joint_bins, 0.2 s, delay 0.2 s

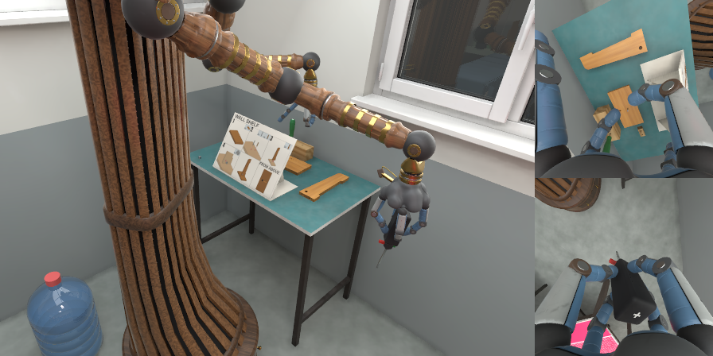R joints -57 60 92 78 -61 -82 -18, 716 -62 269, 0 0 -100, 99 -10 0, 34, tips 0 -28 176, 31 -8 178, 13 26 176, -21 9 174. L joints -56 -51 76 115 53 -89 77, 364 611 295, 11 -6 -99, -12 -99 5, 26, tips 0 23 163, 143 0 160, 0 -22 163, -146 0 157. Torso joints 656. Base. Camera 522 -1043 964, -18 85 -50, 97 23 5

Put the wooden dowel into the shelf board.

128 128 128 128 128 128 128 25 128 128 128 128 128 128 128 128 128 128 128 128 141 131 129 97 155 151 62 33 128 128 128 128 128 128 128 128 128 128 128 128 128 128 128 128
